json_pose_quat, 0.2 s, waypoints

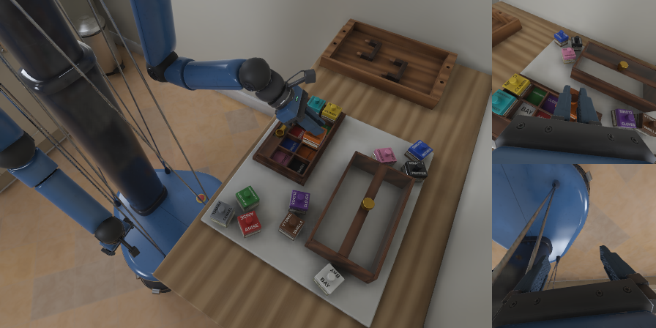R 59 -216 539, -30 0 -95, 14 -99 -4, 94. L 485 296 953, 73 27 -62, 35 -94 0, 16. Base. Camera 617 -212 1568, -31 42 -85, 82 58 -1
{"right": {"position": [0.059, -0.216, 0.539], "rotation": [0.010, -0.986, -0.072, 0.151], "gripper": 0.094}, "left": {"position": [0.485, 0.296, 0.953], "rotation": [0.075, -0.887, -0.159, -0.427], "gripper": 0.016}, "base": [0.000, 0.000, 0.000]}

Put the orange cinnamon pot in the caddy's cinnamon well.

{"left": {"position": [0.479, 0.290, 0.952], "rotation": [0.073, -0.887, -0.155, -0.428], "gripper": 0.000}}
